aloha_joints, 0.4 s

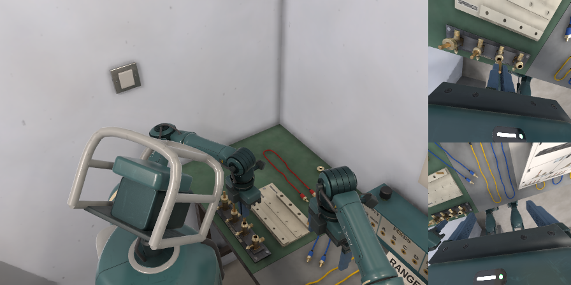R joints 99 22 -74 98 -78 108 -101, 413 -51 267, 0 0 -100, 0 -100 0, 110. L joints 69 65 -65 132 -93 100 -104, 336 244 122, 0 0 -100, 20 -98 0, 6. Torso joints 351. Base. Camera -5 -517 1096, 26 73 -64, 92 -39 -8
[1.197, 1.132, -1.134, 2.300, -1.626, 1.747, -1.815, 0.06, 1.735, 0.381, -1.291, 1.707, -1.364, 1.882, -1.761, 1.00, 0.351, 0.000, 0.000, 0.000]

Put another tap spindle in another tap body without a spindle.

[1.174, 1.140, -1.145, 2.297, -1.645, 1.724, -1.826, 0.00, 1.735, 0.381, -1.291, 1.707, -1.364, 1.882, -1.761, 1.00, 0.351, 0.000, 0.000, 0.000]
